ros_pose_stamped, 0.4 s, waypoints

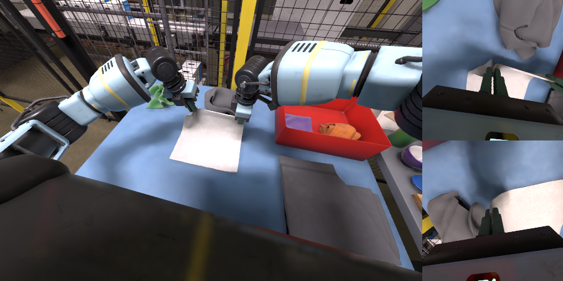R 589 2 95, 18 0 -98, -98 -1 -18, 3. L 588 199 112, 26 -23 -94, -2 -97 23, 6. Base. Head 14 54. Camera 185 18 500, 56 14 -81, 25 -97 0
right_pose: {position: {x: 0.5886, y: 0.0016, z: 0.0952}, orientation: {x: -0.709, y: 0.700, z: -0.063, w: 0.062}}
right_gripper: {position: 0.0035}
left_pose: {position: {x: 0.5878, y: 0.1994, z: 0.1117}, orientation: {x: 0.984, y: 0.005, z: 0.132, w: 0.118}}
left_gripper: {position: 0.0060}
base: {forward: 0.0000, left: 0.0000, turn_left: 0.000}
head: {pan: 0.251, tilt: 0.951}

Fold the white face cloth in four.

right_pose: {position: {x: 0.5801, y: 0.0013, z: 0.0986}, orientation: {x: -0.708, y: 0.699, z: -0.066, w: 0.068}}
right_gripper: {position: 0.0037}
left_pose: {position: {x: 0.5783, y: 0.1990, z: 0.1154}, orientation: {x: 0.984, y: 0.005, z: 0.144, w: 0.105}}
left_gripper: {position: 0.0073}
base: {forward: -0.0001, left: 0.0001, turn_left: 0.000}
